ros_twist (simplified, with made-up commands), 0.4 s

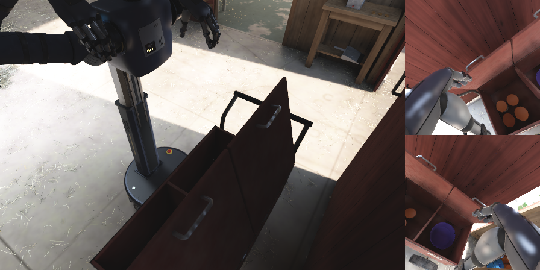R 271 -348 1516, 0 0 -100, 100 0 0, 96, tips 15 -12 123, 21 105 124, 4 106 125, -13 106 122, -28 104 102. L 370 -47 1434, 0 0 -100, -100 0 0, 96, tips 15 12 123, 21 -105 124, 4 -106 125, -13 -107 122, -28 -104 102. Camera 839 -697 1858, -38 55 -74, 82 57 0

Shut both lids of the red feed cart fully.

right_twist: {linear: {x: 0.107, y: -0.032, z: -0.040}, angular: {x: 0.00, y: -0.07, z: 0.00}}
right_gripper: {position: 0.065}
right_thumb: {thumb_x: 0.000, thumb_y: 0.049, thumb_z: 0.003}
right_index: {index_x: 0.000, index_y: -0.050, index_z: 0.003}
right_middle: {middle_x: 0.000, middle_y: -0.047, middle_z: 0.000}
right_ring: {ring_x: 0.000, ring_y: -0.048, ring_z: 0.000}
right_little: {little_x: 0.002, little_y: -0.039, little_z: 0.018}
left_twist: {linear: {x: 0.086, y: 0.006, z: -0.012}, angular: {x: 0.00, y: -0.03, z: 0.00}}
left_gripper: {position: 0.065}
left_thumb: {thumb_x: 0.000, thumb_y: -0.049, thumb_z: 0.003}
left_index: {index_x: 0.000, index_y: 0.050, index_z: 0.003}
left_middle: {middle_x: 0.000, middle_y: 0.047, middle_z: 0.000}
left_ring: {ring_x: 0.000, ring_y: 0.048, ring_z: 0.000}
left_little: {little_x: 0.002, little_y: 0.029, little_z: 0.015}
